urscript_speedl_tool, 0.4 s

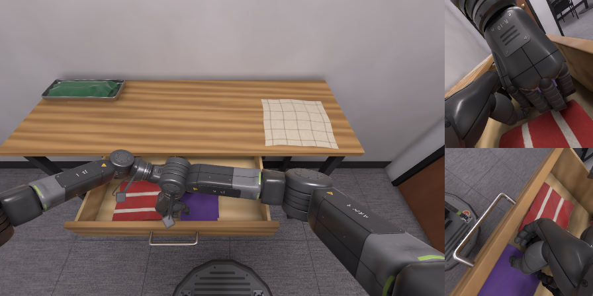R -135 645 230, 38 92 0, -92 38 0, 28, tips 15 25 124, 21 68 125, 4 68 125, -13 69 122, -28 71 109. L -137 645 309, 40 92 -5, -92 40 -2, 28, tips 15 -25 124, 21 -69 125, 4 -68 125, -12 -69 121, -28 -71 109. Base. Head 0 50. Camera 1379, 0 79 61, 100 0 0

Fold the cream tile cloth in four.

speedl(in_tool([0.000, 0.057, -0.037, -0.16, 0.00, 0.00]), a=5) # right
rq_move(181) # right
set_thumb([0.000, 0.000, 0.000]) # right
set_index([0.000, 0.000, 0.000]) # right
set_middle([0.000, 0.000, 0.000]) # right
set_ring([0.000, 0.000, 0.000]) # right
set_little([0.000, 0.000, 0.000]) # right
speedl(in_tool([-0.001, 0.054, -0.040, -0.14, -0.01, 0.00]), a=5) # left
rq_move(181) # left
set_thumb([0.000, 0.000, 0.000]) # left
set_index([0.000, 0.000, 0.000]) # left
set_middle([0.000, 0.000, 0.000]) # left
set_ring([0.000, 0.000, 0.000]) # left
set_little([0.000, 0.000, 0.000]) # left
set_base([0.000, 0.000, 0.000])
set_head([0.00, 0.00])
